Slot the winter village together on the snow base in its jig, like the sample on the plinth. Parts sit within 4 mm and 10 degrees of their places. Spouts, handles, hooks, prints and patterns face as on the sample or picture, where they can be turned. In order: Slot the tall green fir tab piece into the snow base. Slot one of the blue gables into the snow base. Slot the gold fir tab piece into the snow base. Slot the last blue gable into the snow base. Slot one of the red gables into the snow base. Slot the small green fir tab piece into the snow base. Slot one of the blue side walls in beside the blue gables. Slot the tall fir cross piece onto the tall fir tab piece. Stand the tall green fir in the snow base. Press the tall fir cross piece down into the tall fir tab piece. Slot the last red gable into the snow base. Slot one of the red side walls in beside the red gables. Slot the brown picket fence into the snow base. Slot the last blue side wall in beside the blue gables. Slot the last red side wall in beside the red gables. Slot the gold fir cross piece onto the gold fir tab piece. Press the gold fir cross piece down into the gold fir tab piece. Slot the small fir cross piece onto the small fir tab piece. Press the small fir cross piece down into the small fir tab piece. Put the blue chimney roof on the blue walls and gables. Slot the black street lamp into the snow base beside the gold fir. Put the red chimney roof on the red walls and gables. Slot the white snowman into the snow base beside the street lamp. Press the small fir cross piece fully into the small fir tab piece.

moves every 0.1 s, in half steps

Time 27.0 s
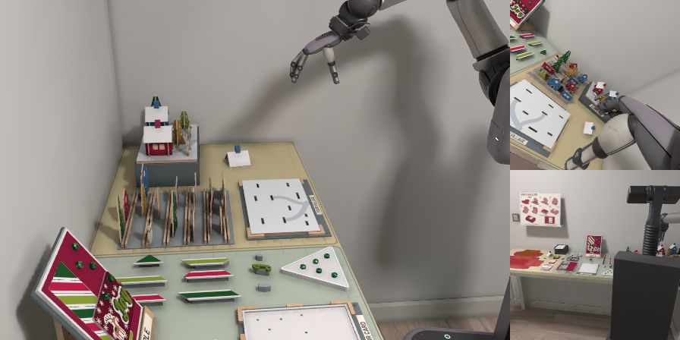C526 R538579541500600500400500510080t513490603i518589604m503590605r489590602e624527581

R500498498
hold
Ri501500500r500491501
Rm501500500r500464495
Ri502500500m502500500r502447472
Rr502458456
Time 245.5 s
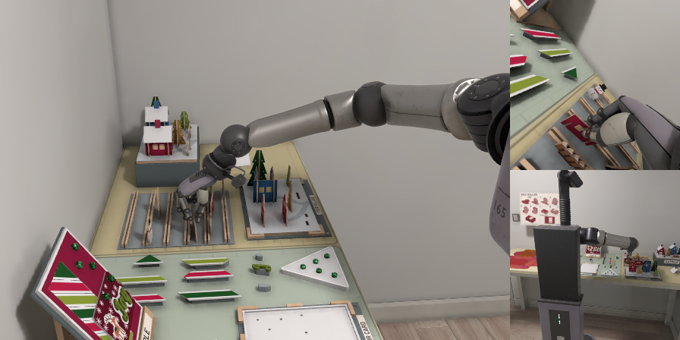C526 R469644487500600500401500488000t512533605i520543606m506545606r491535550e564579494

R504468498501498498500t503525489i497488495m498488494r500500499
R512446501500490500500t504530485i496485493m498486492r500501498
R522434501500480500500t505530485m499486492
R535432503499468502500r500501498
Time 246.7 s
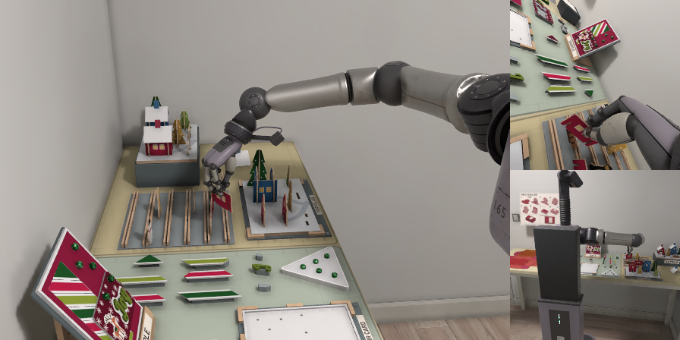C526 R485627490499600499421498438000t512534605i520543606m507544605r491536547e575570501

R551484508497448500500
R551484508497448500500
R551484508497450500500m497485492
R551484508497450500500
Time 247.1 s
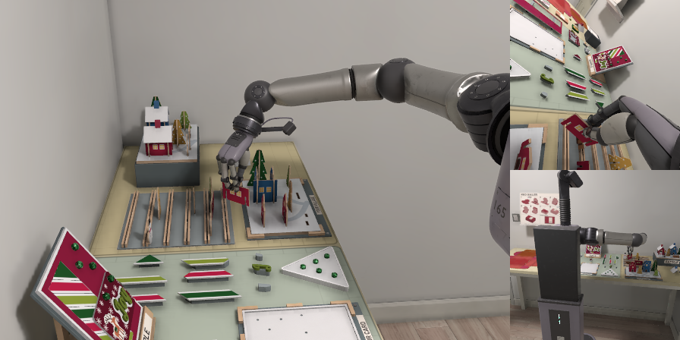C526 R493625491499600497441497419000t512534605i520543606m506544606r491536547e577569501

R551484508497450500500
R551484508497448500500
R551484508497448500500
R551484508497448500500
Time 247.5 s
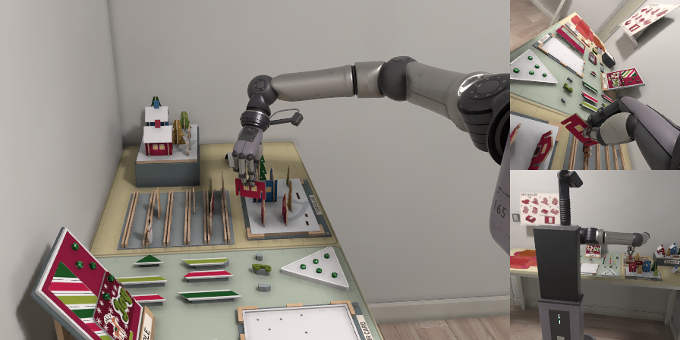C526 R501623493499600495465496406000t512534605i520543606m506544606r491536547e578568502

R551486508498448499500
R551490508498450499500
R551496508498450499500
R547510507498454499500
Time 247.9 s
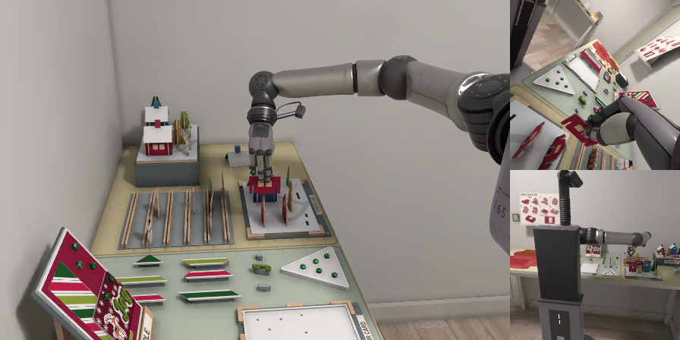C526 R509621494501600494492494400000t512534605i520543606m506544606r491536547e578567502

R540522507498460499500
R528532503500474500500t506529485i496486494m498485491
R514532501500486500500e495516496
R506524499
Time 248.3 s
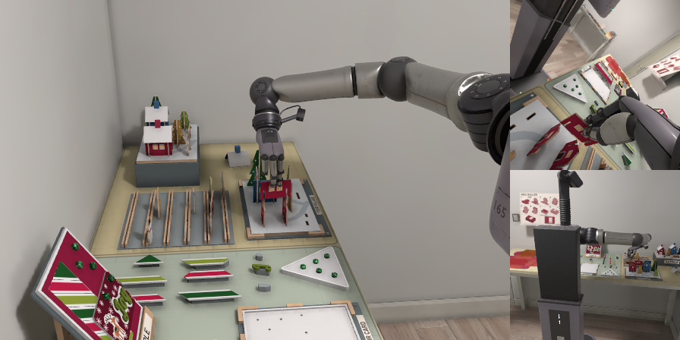C526 R514625495502600494510494401000t513534605i523542605m505544606r491536547e577568502

Ri494489495m498485490
hold
hold
Ri496485493
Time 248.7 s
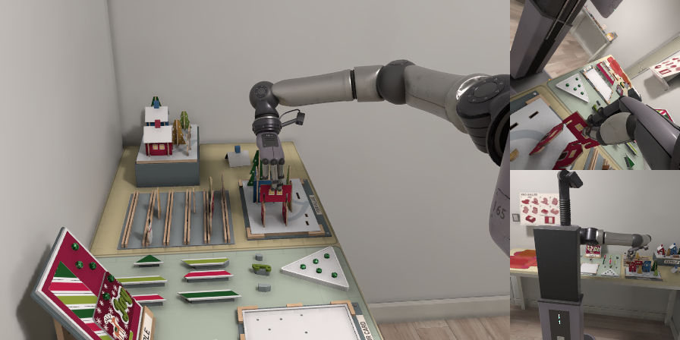C526 R514627495502600494510494401000t513534605i520544606m506543605r491536547e577570502

hold
Ri497483493m498486492
Rt504529485i498482492m498488493
hold
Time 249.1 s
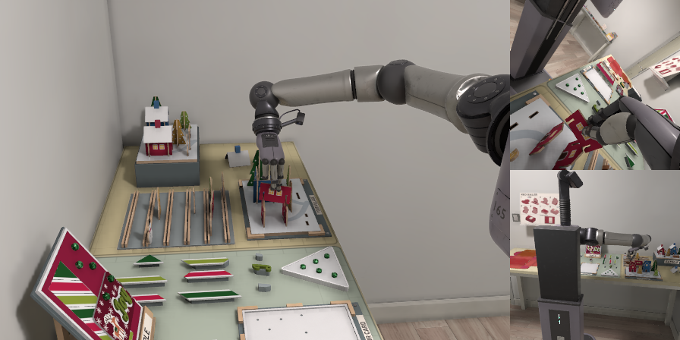C526 R514627495502600494510494401000t514534605i519545606m505542605r491536547e577570502

hold
R501498496499484494500t503529484i495485493m498487492
R501498496499470492500
R499500494497458488500i495486494
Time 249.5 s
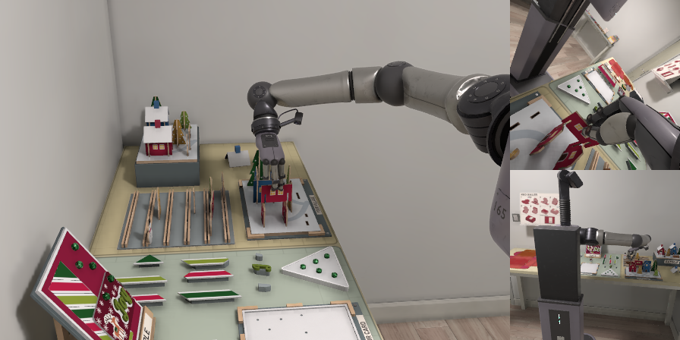C526 R514627495504600494516493402000t514534605i522543606m506543605r491536547e575571501

R499502494497456488500
R500506497498468489500
R501510498t503527486i500479490m499488493
R501508498501492498500t501527486i500478490m499490494
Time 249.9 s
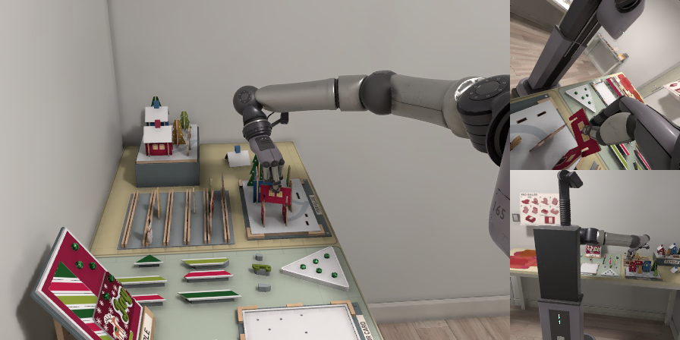C526 R514628495511599494534490406000t515535604i515546606m505541604r491536547e568574497

hold
Rt500528485i496483492m500490494
Rt500529485i496486494
Ri495488495m500488493
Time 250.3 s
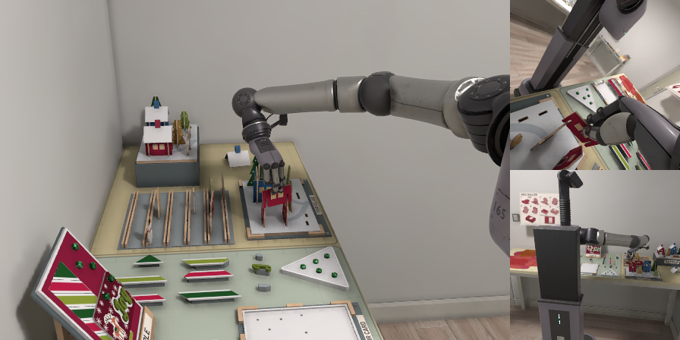C526 R514629494511599494535491407000t514534605i521543606m504543605r491536547e567575497

hold
Ri497484493
hold
hold
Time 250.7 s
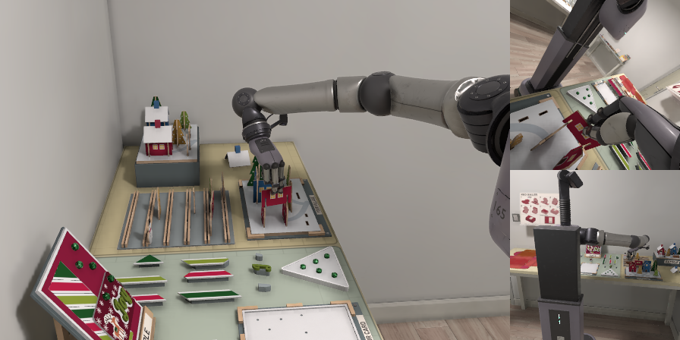C526 R514629495511599494535491407000t513534605i521544606m503543605r491536547e567575497

R502498501496510502500t501528485i495486494m501488493
R502498501492518504500
R503498502491526506500
R503498502490526507500i495488495m498486492
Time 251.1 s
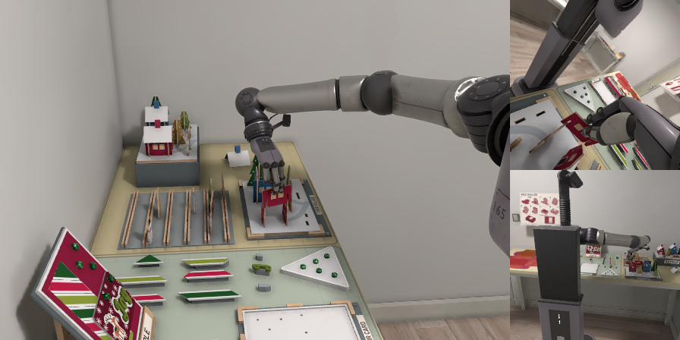C526 R514629495509599491529488405000t513534605i522543606m506544606r491536547e569574498

R502498501491520506500
hold
Ri494490496m497485491
hold
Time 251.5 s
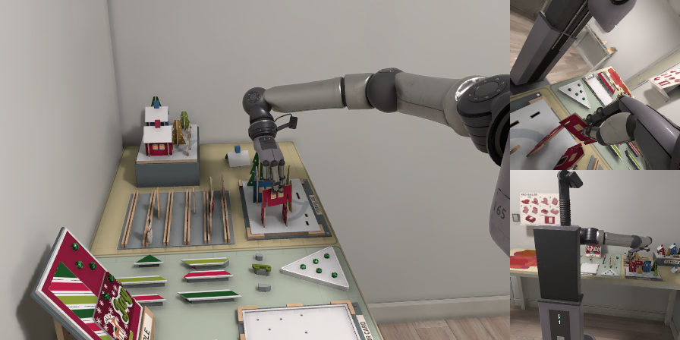C526 R514629495506599486521485403000t513534605i523543606m507545606r491536547e572573499

hold
Ri495487495
hold
hold
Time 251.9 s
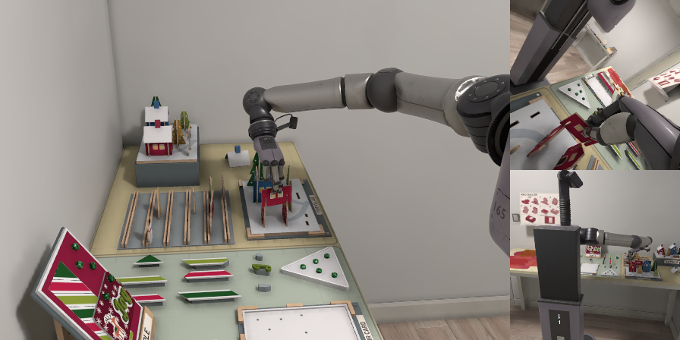C526 R514629495505599486520485403000t513534605i519543606m506544606r491536547e572573499

Ri497486494
hold
hold
R502500497502512501500t502525488i499488495m498487492
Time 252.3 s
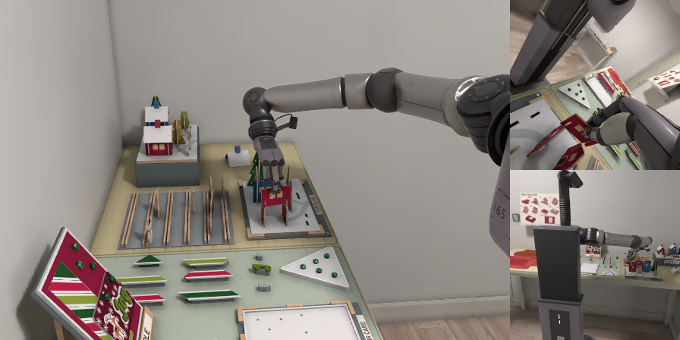C526 R514629495506599486520485403000t512534605i517543606m506544606r491536547e572573499

R504500495503524502500t501522490i500489496m498488493
R505498496504534505500t501521491i500491496m499490494
R505498496504536505500t501519492i500493497m501491495
R502498497502526504500t500518493i499496499
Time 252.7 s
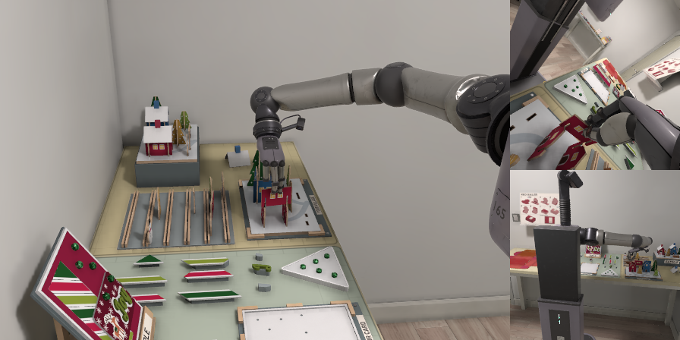C526 R515629495502599487507487401000t512533605i521542606m507545606r491536547e577570501

hold
Rt500517493m497489494
Rt500516494
hold
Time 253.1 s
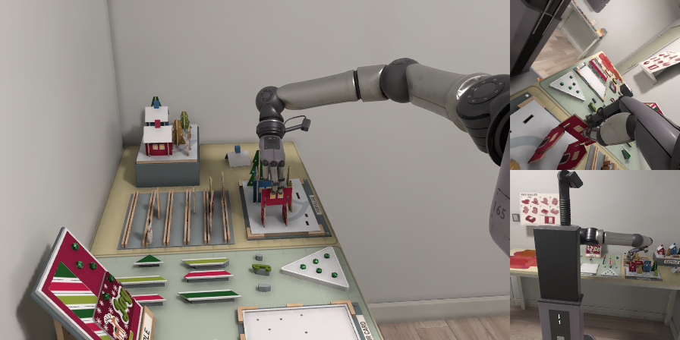C526 R515629495500599488500488401000t512534605i521543606m507545606r491536547e579569502

Rm498490495
hold
hold
Rt501515494
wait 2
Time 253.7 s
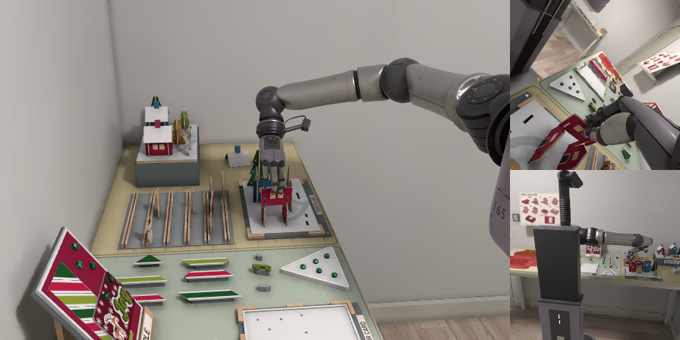C526 R515629495500599487500487401000t513534605i521543606m507545606r491536547e579569502

R501498498497508498500
R500498500492514497500
R500500500492516497500
hold
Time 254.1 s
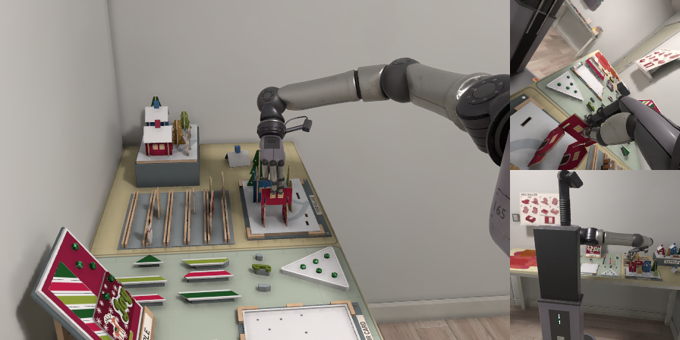C526 R515629495501599485495485401000t513534605i522543606m506545606r491536547e579569502

hold
hold
hold
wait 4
R500496497503490500500
